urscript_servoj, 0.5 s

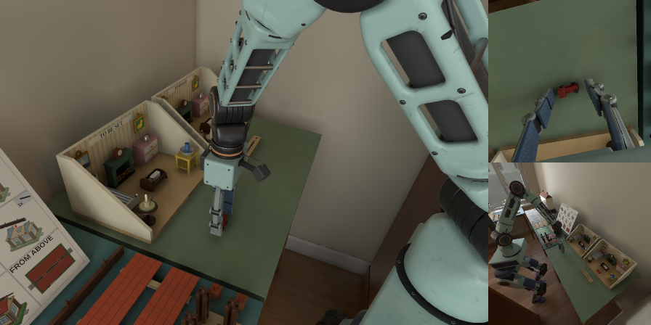R joints -44 41 -44 120 46 39 -56, 442 51 34, -1 0 -100, -41 91 0, 60. Torso joints 320. Base. Camera 103 436 557, 50 -65 -58, -74 -66 10
servoj([-0.7640, 0.7104, -0.7749, 2.0857, 0.8070, 0.6809, -0.9820])
rq_move(145)
set_torso([0.320])
set_base([0.000, 0.000, 0.0000])

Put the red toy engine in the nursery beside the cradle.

servoj([-0.7416, 0.7283, -0.7460, 2.0865, 0.8304, 0.6567, -1.0015])
